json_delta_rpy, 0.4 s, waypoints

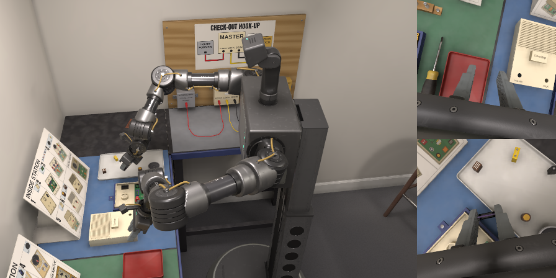R 639 -147 96, 46 -24 -85, -46 -89 0, 27. L 546 283 154, 47 6 -88, 13 -99 0, 36. Base. Camera 276 1252 1382, -1 -78 -63, -100 1 0

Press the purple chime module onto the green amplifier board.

{"right": {"position": {"x": -45.2, "y": 75.1, "z": -1.6}, "rotation": {"roll": 0.1, "pitch": 0.3, "yaw": 26.0}, "grip": 0.00}, "left": {"position": {"x": -0.2, "y": 0.1, "z": 0.0}}}
